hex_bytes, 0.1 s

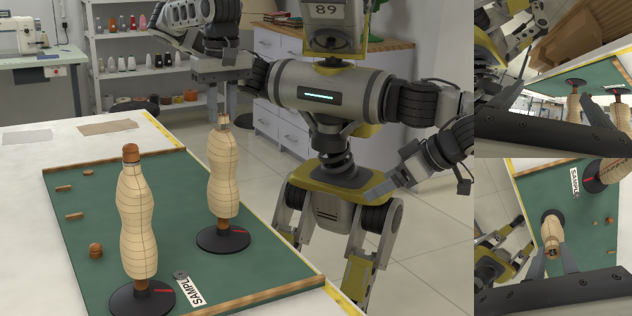R -30 317 1010, 0 100 0, -91 0 -42, 26. L 292 455 977, -62 67 41, -56 -1 -83, 105. Base. Camera 613, 0 38 93, 100 0 0

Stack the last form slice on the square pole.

800803830800800800FCB8008008008008008000B6800800800
